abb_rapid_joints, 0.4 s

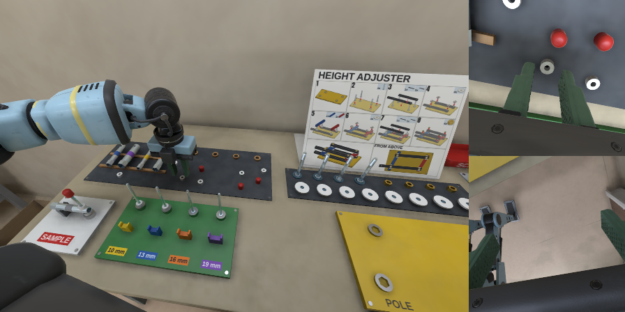R joints 58 125 -9 108 126 -98 10, 322 -500 1098, 0 0 -100, 0 -100 0, 110. L joints 123 55 -95 104 -90 86 -120, 515 294 838, 0 0 -100, 19 -98 0, 28. Torso joints 334. Base. Head 18 43. Camera 216 26 1241, 70 23 -68, 31 -95 0
T_ROB_R: MoveAbsJ [58.4,124.6,-9.3,108.4,126.0,-98.0,10.2], vmax, fine, tool0;
T_ROB_R: g_MoveTo 110.0;
T_ROB_L: MoveAbsJ [123.5,54.6,-95.3,103.9,-90.1,86.0,-119.7], vmax, fine, tool0;
T_ROB_L: g_MoveTo 27.5;
Set_torso [334.3];
Set_base [0.0,0.0,0.0];
Set_head [18.2,42.7];

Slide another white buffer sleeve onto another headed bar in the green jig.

T_ROB_R: MoveAbsJ [58.3,124.6,-9.3,108.4,126.0,-98.0,10.2], vmax, fine, tool0;
T_ROB_L: MoveAbsJ [122.6,54.5,-95.6,103.7,-91.0,85.1,-119.7], vmax, fine, tool0;
Set_base [-0.1,0.1,0.0];
Set_head [18.1,42.7];
